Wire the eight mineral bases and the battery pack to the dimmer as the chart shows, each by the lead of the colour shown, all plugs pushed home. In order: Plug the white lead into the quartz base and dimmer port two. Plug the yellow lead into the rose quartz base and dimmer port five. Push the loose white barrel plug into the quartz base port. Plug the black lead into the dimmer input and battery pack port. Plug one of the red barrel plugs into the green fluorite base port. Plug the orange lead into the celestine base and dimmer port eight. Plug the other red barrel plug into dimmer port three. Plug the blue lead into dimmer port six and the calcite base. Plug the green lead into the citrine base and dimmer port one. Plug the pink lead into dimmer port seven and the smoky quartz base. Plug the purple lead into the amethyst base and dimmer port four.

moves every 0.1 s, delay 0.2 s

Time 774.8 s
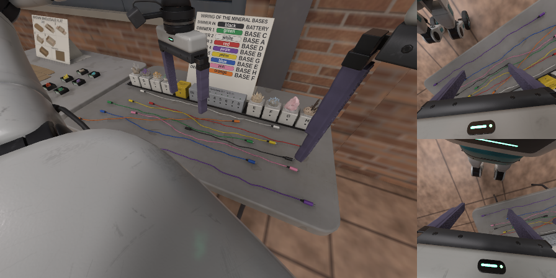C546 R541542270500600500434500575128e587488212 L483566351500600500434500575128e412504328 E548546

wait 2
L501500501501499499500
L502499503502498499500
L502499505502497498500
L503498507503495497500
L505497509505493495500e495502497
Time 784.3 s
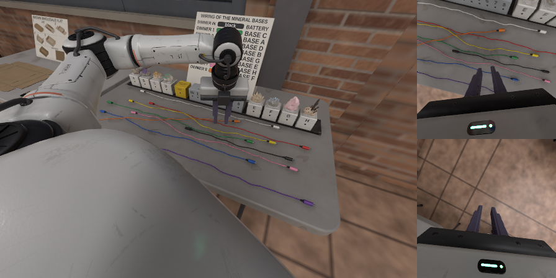C546 R629594228525597498493500400025e605517156 L509594362501597524600500496026e434534346 E548546

B500500520
B500500526
L499500500 B500500531
B500500536
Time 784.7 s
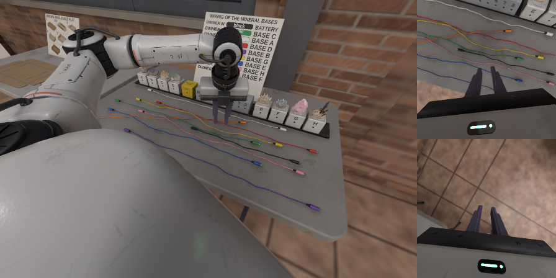C546 R629594228525597498493500400025e605517155 L509594362501597524600500496026e435534347 E548546

R500500501 B500500541
B500500546
B500500551
L499500501 B500500556
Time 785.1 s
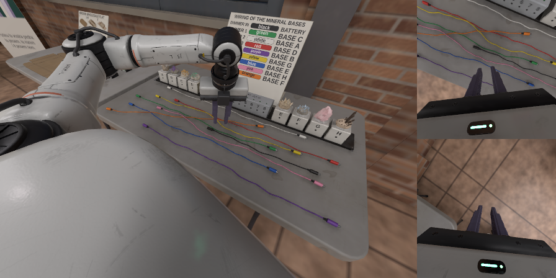C546 R629594228525597498493500400025e604517154 L509594362501597524600500496026e436534347 E548546

B500500560
B500500564
B500500568
R499500501 B500500571
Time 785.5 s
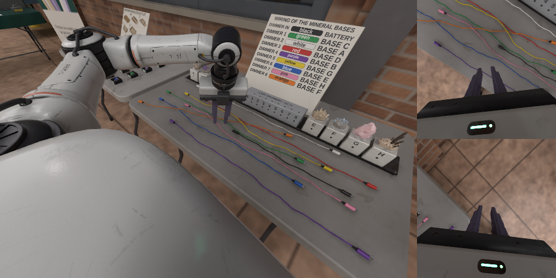C546 R629594228524597498493499400025e604517153 L509594362501597524600500496026e436534347 E548546

B500500574
B500500576
B500500579
B500500581
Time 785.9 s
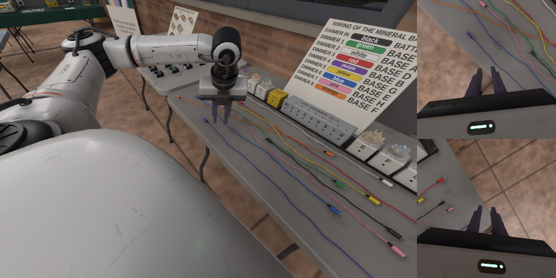C546 R628594229524597498493499400025e604516153 L509594362501597524600500496026e437534348 E548546

L499500500 B500500582
B500500583
B500500584
B500500584
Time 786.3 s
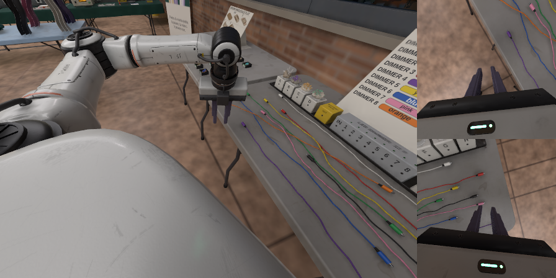C546 R628594229524597498493499400025e603516153 L509594362501597524600500496026e437534348 E548546

B500500584
B500500583
B500500582
B500500581
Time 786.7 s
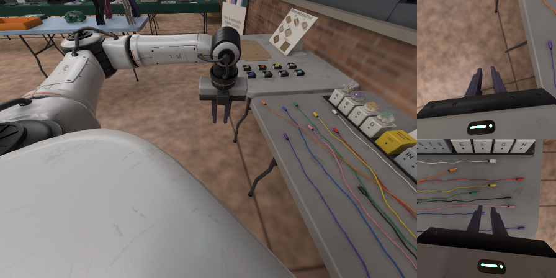C546 R628594229524597498493499400025e603516153 L509594362501597524600500496026e437534348 E548546

B500500580
B500500578
B500500575
B500500572
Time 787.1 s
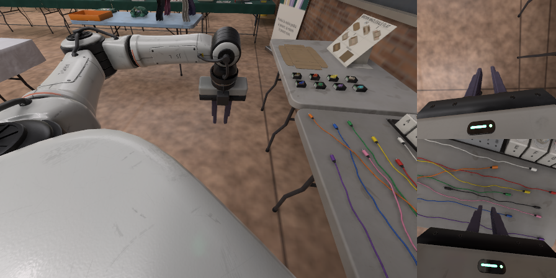C546 R628594229524597498493499400025e604516153 L509594362501597524600500496026e437534347 E548546

B500500569
B500500566
B500500562
L501500500 B500500558
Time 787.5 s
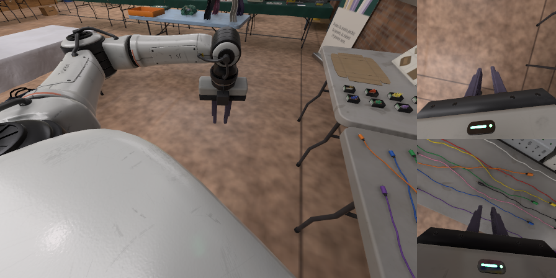C546 R628594229524597498493499400025e604516153 L509594362501597524600500496026e436534347 E548546

B500500553
R501500499 B500500549
B500500544
B500500539
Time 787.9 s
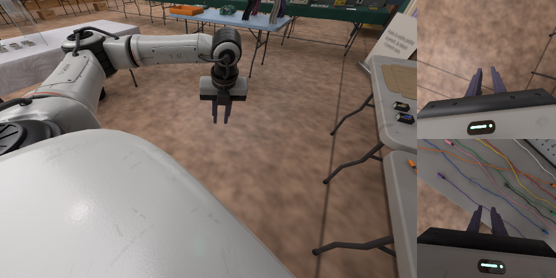C546 R628594229524597498493499400025e604516154 L509594362501597524600500496026e436534347 E548546

B500500533
L501500499 B500500528
B500500522
R500500499 B500500517
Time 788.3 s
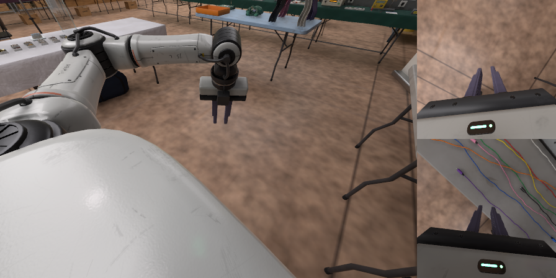C546 R629594228525597498493499400025e605517155 L509594362501597524600500496026e435534347 E548546

L501500500 B500500511
hold
B506500501
B518500500
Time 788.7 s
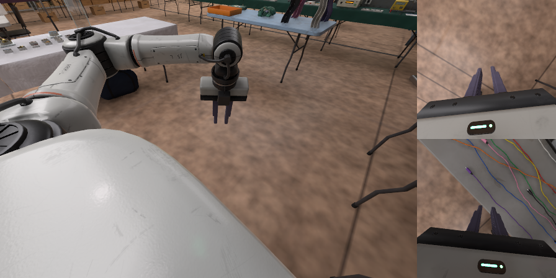C546 R629594228525597498493499400025e605517156 L510594362501597524600500496026e434534346 E548546

B534500500
B547500500
B553500500
B553500500
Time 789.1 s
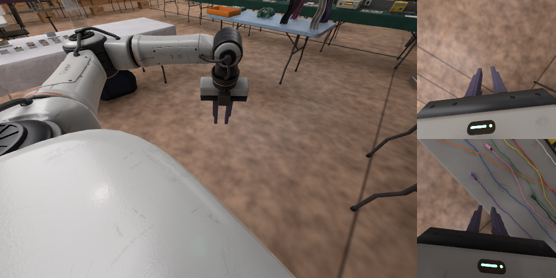C546 R629594228525597498493500400025e604517154 L510594362501597525600500496026e432534345 E548546

B547500500
B537500500
R499499499 B522500500
B507500499
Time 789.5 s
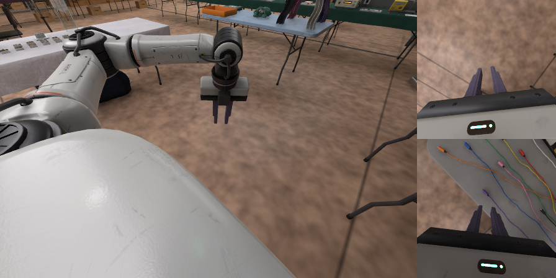C547 R629594228524597498493500400025e605517155 L509594362501597524600500496026e434534346 E548547

B500500495
B501500488
B504500481
B507500474
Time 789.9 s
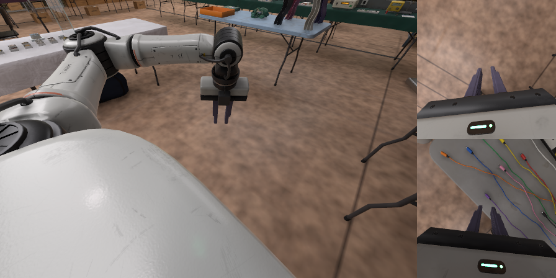C546 R629594228525597498493500400025e606517156 L510594362501597524600500496026e434534346 E548546

R500500499 B509500467
L501500500 B511500461
L501500500500501500500 B513499455
B514499449
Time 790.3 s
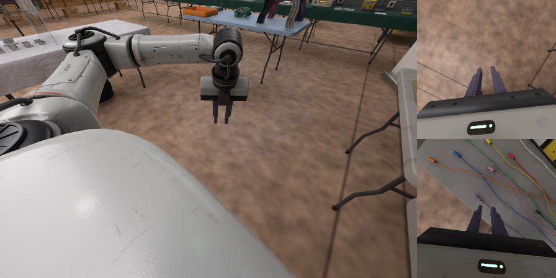C546 R629594228525597498493500400025e606517157 L510594362501597524600500496026e432534345 E548546

R500500499 B515499443
R500500499500501500500 B517499438
L501500500 B518499434
B518499430
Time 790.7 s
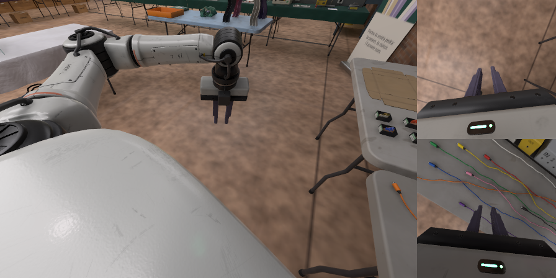C546 R629594228525597498493500400025e605517155 L510594362501597524600500495026e434534346 E548546

B519499427
R500500499 B520499424
B521498421
B522498419
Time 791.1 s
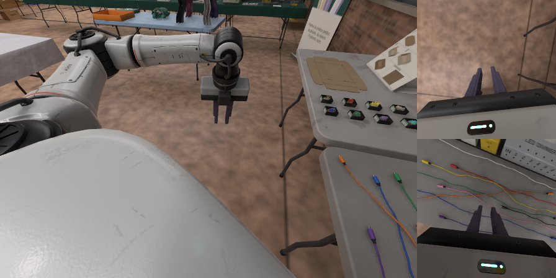C546 R629594228525597498492500400025e606517158 L510594362501597524600500495026e430534344 E548546

L501499499501500500500 B522498418
B522499417
L500500500 B522499417
R500500500500500500500 B521498418
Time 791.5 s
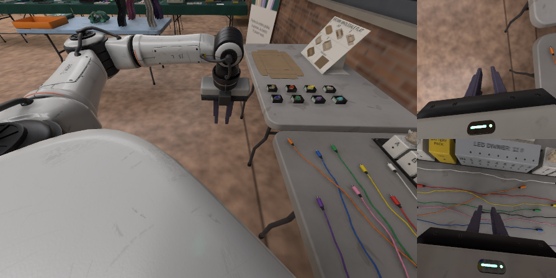C547 R629594227525597498492500400025e606517158 L510594362501597525600500495026e429534344 E548546

B521498420
B521498421
B520499423
B519499427
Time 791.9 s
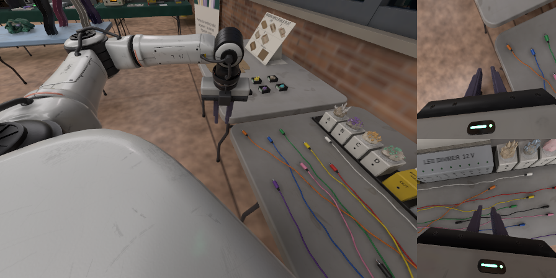C546 R629594228524597498492500400025e606517158 L510594362501597525600500495026e430534344 E548546

B519499431
B518499434
L500500500 B516499438
B515499444
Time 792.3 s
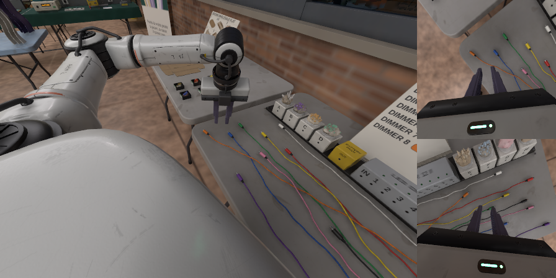C546 R629594228525597498492500400025e606517157 L510594362501597525600500495026e430534344 E548546

B513499449
R500500501 L499500500 B512500455
B510500461
B509500468
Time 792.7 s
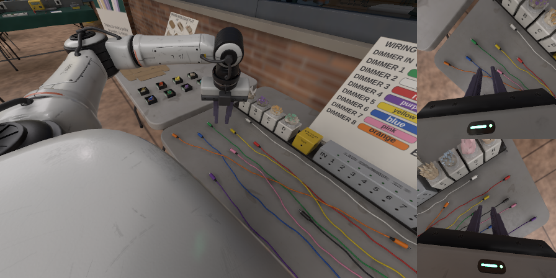C547 R629594228524597498492500400025e606517156 L510594362501597525600500495026e431534345 E548547

B507500474
B505500481
L499500501 B503500488
R499500501
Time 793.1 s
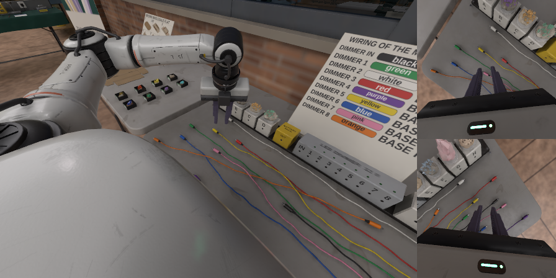C546 R629594228524597498492500400025e605517156 L510594362501597525600500495026e433534346 E548546

L499500500
hold
hold
R501500500
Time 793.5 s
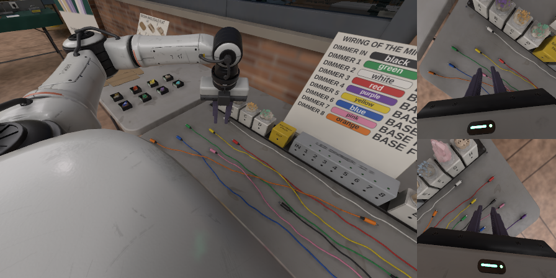C546 R628594228525597498492500400025e605517155 L510594362501597525600500495026e434534346 E548546

hold
hold
E499500
E485502
E457506
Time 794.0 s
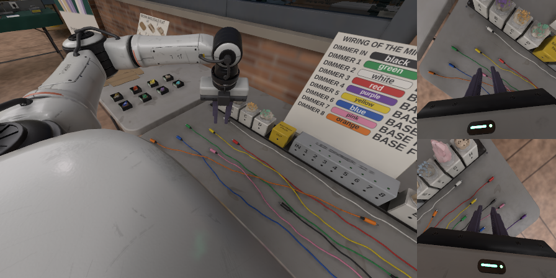C546 R629594228525597498492500400025e605517156 L510594362501597525600500495026e434534346 E548546

E422510
E393514
E376516
E375516
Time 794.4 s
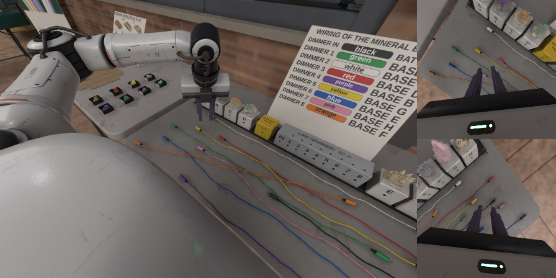C548 R627594248525597502507500400025e615516173 L489594362498597525599500510026e417533335 E540548

E389514
E419510
hold
hold
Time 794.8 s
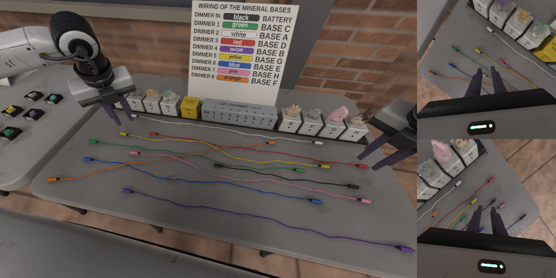C552 R600593312520597514557500418025e628515241 L423592341485597520581500559026e375532281 E509552

hold
hold
hold
hold
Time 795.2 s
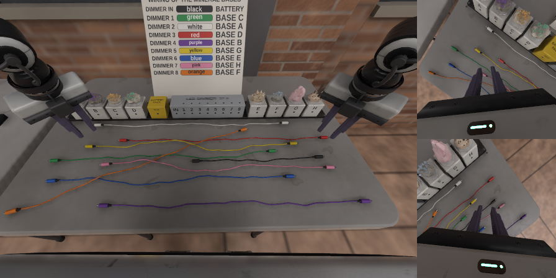C553 R586592327518597517569500428025e625515262 L407592328482597518570500571026e368532261 E500553

hold
R498501504501503500500 L498501504501497500500
R496503510501506501500 L495503509501494499500
R493506518502509501500 L492507516502490498500
R491508524503513502500 L489509521503486498500
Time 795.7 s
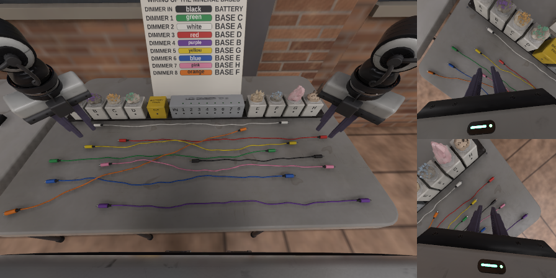C553 R586593329518597517567501426025e624515263 L406592329482597518568499573026e368532261 E500553

R489509528503516502500 L487509525503484498500
R488510530503517502500 L486509526503483498500
R487510530504517502500 L487510527504483498500
R488509529504516502500 L487509527504483499500
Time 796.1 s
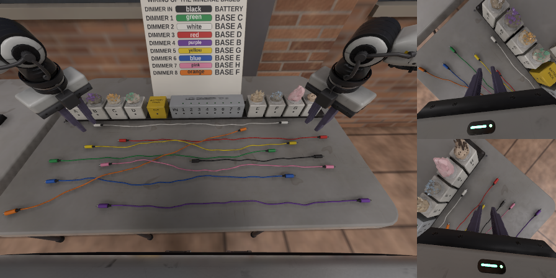C553 R582596338519597517553504415025e618514272 L402596337481597517553495584026e370533265 E500553

R489509529504516502500e477501522 L486509526504483499500
R488510530504517502500 L486510526504483498500
R488510530504516502500 L486510526504483498500
R489510528504515502500 L487509526504484498500
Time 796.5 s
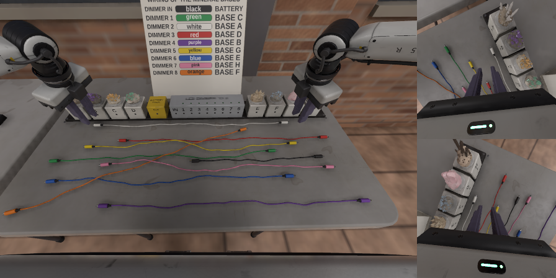C553 R576600353521596516526511404025e608515283 L395600350479596517526489596026e374535271 E500553

R491511523504513502500 L490511521503487499500
R493512517503510501500 L492512515503491499500
R497511509502505501500 L496511508502495500500
R499508503 L498508503501498500500
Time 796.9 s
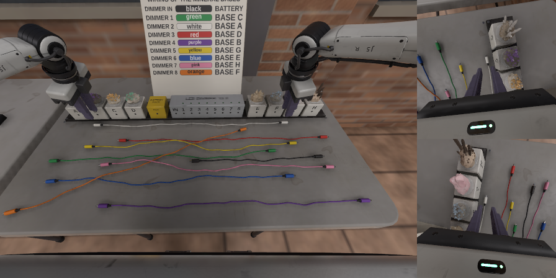C553 R572605364521596516504516401025e597519291 L390605360479596516504484599026e380537278 E500553

R500504501501500500500
L500501500
R500500500
hold
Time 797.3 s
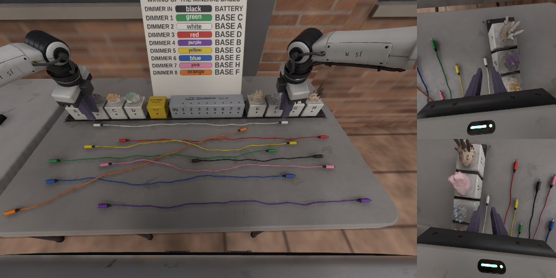C553 R571608366521596517501517401025e595521293 L389608362478596517500483599026e381539279 E500553

R501500500
R503503501 L498503500
R506508501 L495508501500499500500
R511516502 L491516502
R513521503 L489522503500499500500
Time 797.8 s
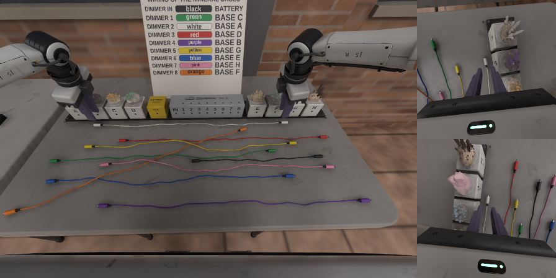C553 R571608366521596517501517402025e595521293 L389608362478596517501483599026e381539279 E500553

R512525503 L490525503
R509524504500500500500 L492524504500499501500e505507503
R505520503 L495520504e505505503
R502515503 L498515502500499500500e504504503
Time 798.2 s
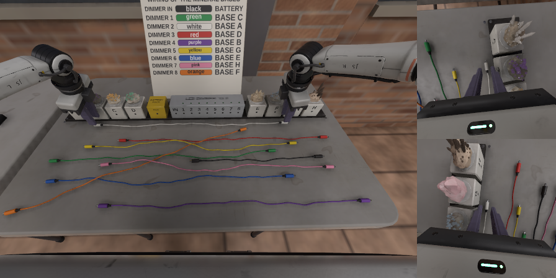C553 R577617367521596517501517401025e596526294 L385618363478596516499483599026e382542280 E500553

R502510501 L499509501
R501506501 L499504501
hold
L500501501
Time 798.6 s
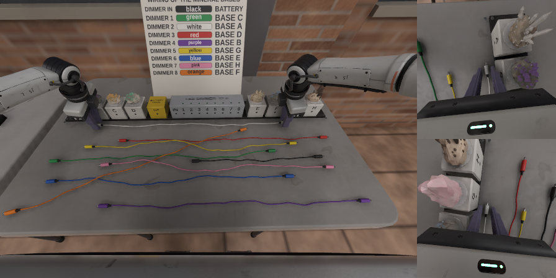C553 R578625368522596517501517401025e595531295 L383625364477596515498484599026e384544281 E500553

hold
R500502500500500500474 L500500500500500500474
hold
hold
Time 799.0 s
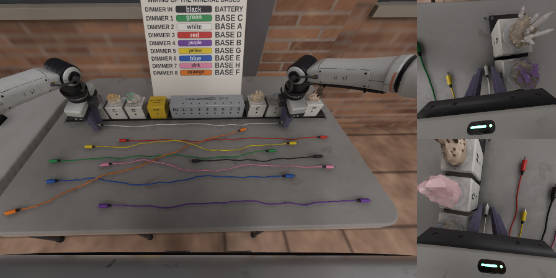C553 R578625368521596517501517401026e595531295 L383625364477596516498483599026e384545282 E500553

R500501501
hold
hold
hold
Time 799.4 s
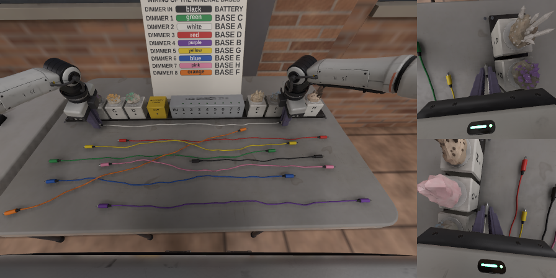C553 R578625368521596516501517401011e595531295 L383625364477596516498483599011e384545281 E500553

hold
R500496500 L500496500
R499489498500499500500 L500491499500502500500
R496479493501495500500 L500485497499505501500
R493471487501491501500 L500482494499509502500
R488468480500486501500 L500482491498514502500
R481470477500483502500 L499484488497517503500
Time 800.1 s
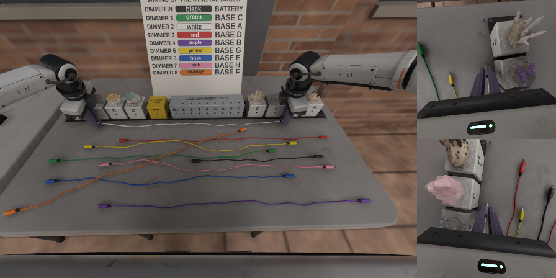C553 R577620367521596518505518402011e597528293 L383621363477596516501484599011e383543280 E500553

R471478480501482502500e512484488 L499485488496518503500
R463486484501481502500e502488496 L499485488496518503500
R456493488501481501500 L499485488496518503500
R451497491501481502500 L499486487496518503500
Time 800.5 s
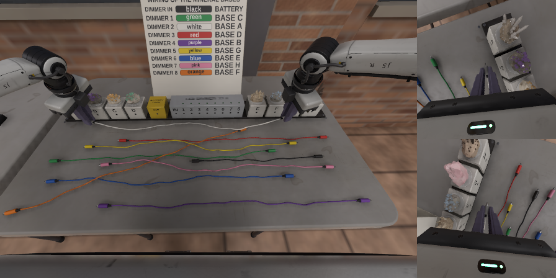C553 R569608358514596524527520406011e605519287 L383614359477596518526488596011e378540275 E500553

R449499493501481502500 L497488487496519503500
R450499495501481502500 L494490487497519502500
R450499495501481502500e481498511 L490494487497518502500
R450499495501481502500 L487496488496518503500
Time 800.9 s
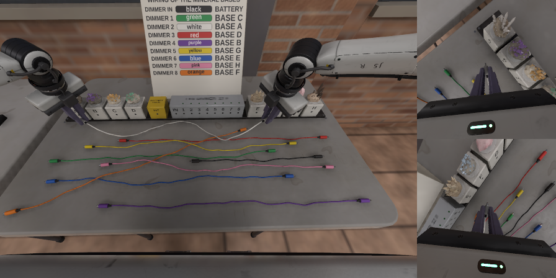C553 R548606354504596529553522418011e601518289 L382608353478596519552495585011e373537269 E500553

R450499496502481502500 L485497490496518503500
R450499496502482502500 L483498491497518503500
R450499495501482502500 L482498492497518503500
R449499495501481502500 L482499493496519503500
